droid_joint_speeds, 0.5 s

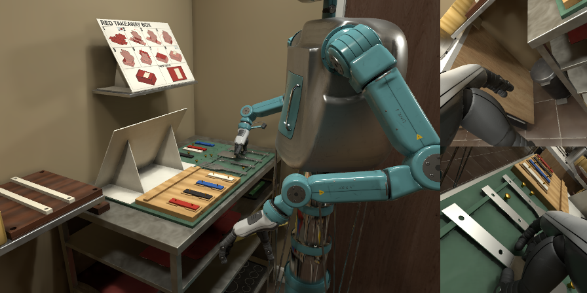R joints -25 42 15 82 88 -66 -94, 231 -444 877, 0 0 -100, 49 87 0, 19, tips 17 23 107, 17 71 107, 7 43 74. L joints -34 29 2 118 15 -44 17, 270 330 904, 0 0 -100, -100 0 0, 96, tips 15 12 123, 21 -106 124, 4 -106 125. Torso joints 500. Base. Camera 347 1008 1432, -1 -95 -32, -100 1 0

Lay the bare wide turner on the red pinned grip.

[0.03, -0.01, -0.02, -0.04, -0.01, 0.01, -0.03, 0.83, 0.000, 0.006, 0.000, 0.000, -0.006, 0.000, 0.000, 0.000, 0.000, 0.00, 0.00, 0.00, 0.00, 0.00, 0.00, 0.00, 0.00, 0.000, 0.000, 0.000, 0.000, 0.000, 0.000, 0.000, 0.000, 0.000, 0.000, 0.000, 0.000, 0.000]
